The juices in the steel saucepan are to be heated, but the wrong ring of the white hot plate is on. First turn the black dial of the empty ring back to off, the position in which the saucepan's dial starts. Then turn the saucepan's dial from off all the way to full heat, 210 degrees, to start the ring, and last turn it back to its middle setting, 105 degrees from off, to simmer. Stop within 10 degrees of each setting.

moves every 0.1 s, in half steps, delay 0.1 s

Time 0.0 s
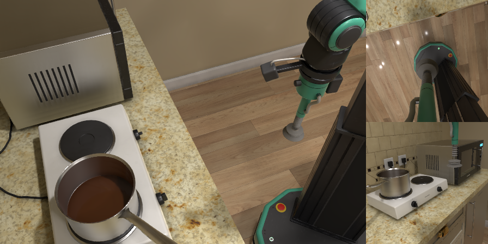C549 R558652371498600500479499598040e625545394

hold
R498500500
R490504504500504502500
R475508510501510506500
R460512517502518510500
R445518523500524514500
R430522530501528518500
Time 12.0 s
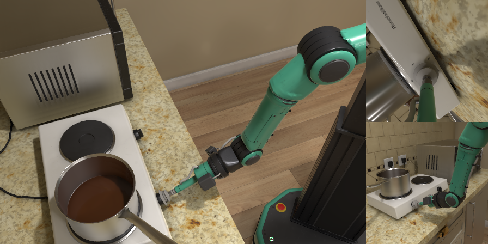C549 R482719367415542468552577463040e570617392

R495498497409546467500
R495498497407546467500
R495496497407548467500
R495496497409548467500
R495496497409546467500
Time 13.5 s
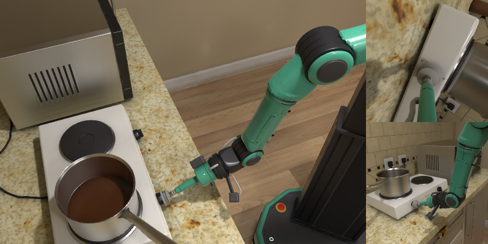C549 R482719366415542468481419445040e569617392

R496498499543480515500
R496498499564468522500
R494496499578460528500
R494496499587456532500
R494496499587456534500
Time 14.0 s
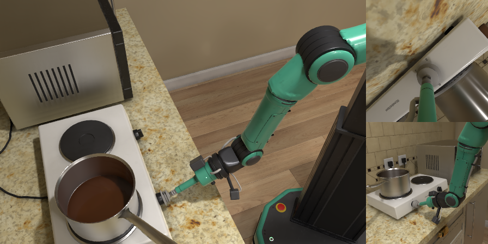C549 R482719366415543468506449414040e569616392

R494496499589456534500
R494496499588456532500
R495496497588456532500
R495496497585456532500
R493494497569464525500
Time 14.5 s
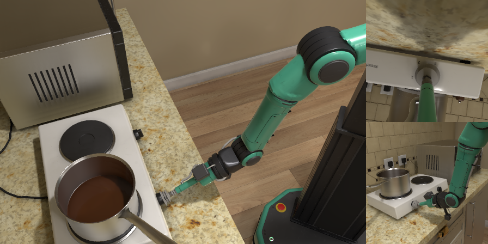C549 R482719367415543469546530417040e570617392

R494494499548476518500
R494494499526488510500
hold
hold
R511484504
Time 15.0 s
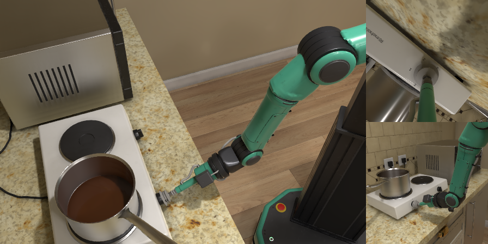C549 R482719367415543468553564444040e570617392

R530474509
R543474515500500502500
R554482519
R564476522
R570462519
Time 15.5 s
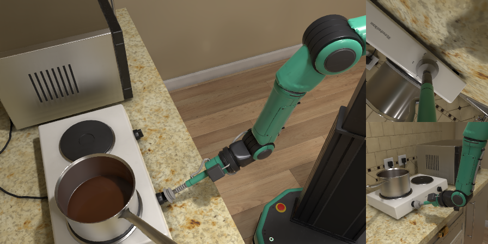C549 R490715370415542469553565445040e572610394

R571444514
R571432510
R560430508
R549440504
R535454502
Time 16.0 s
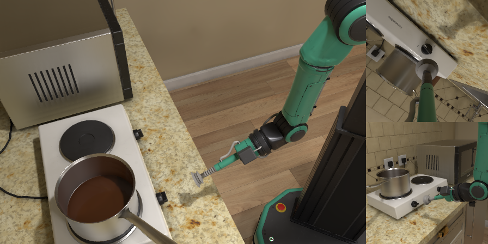C549 R508700374415542469552565445040e580593396

R520468501
R508484501
hold
hold
hold
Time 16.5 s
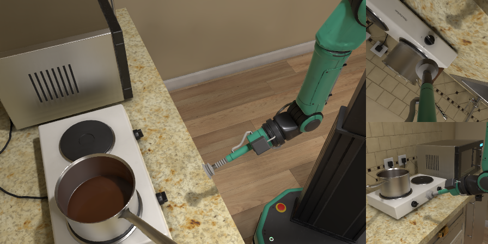C549 R514693374415542469553565445040e584586397

hold
hold
R500500500
hold
hold
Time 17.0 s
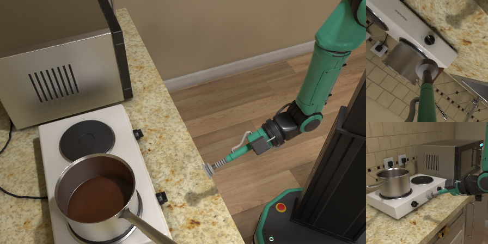C549 R514693374415542469552565445040e584586397

hold
hold
hold
hold
hold
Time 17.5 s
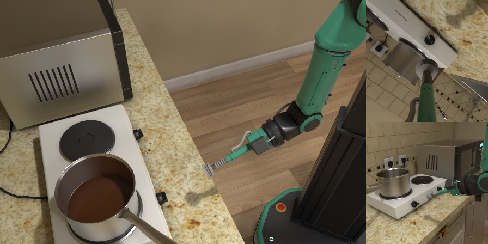C549 R513694374415542469552565445040e584586397

done
